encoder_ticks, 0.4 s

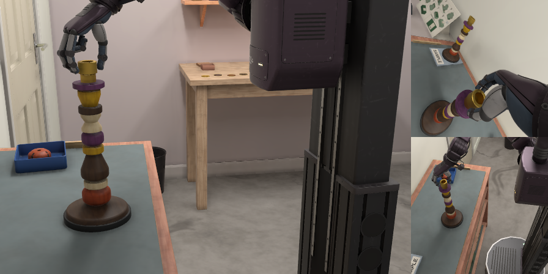R joints 130 21 -119 114 -98 50 -105, 472 30 1191, -1 -1 -100, 92 39 -1, 39, tips 12 13 104, 21 65 105, 5 65 105, -8 33 55, -18 33 50. Torso joints 770. Base. Camera 477 1033 1359, -22 -93 -30, -97 23 0
3523,2287,696,3345,937,2619,851,39,12,13,104,21,65,105,5,65,105,-8,33,55,-18,33,50,770,0,0,2048

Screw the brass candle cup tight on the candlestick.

3424,2376,772,3276,1137,2527,271,30,13,15,104,20,57,105,5,57,105,-8,33,55,-18,33,50,770,0,0,2048
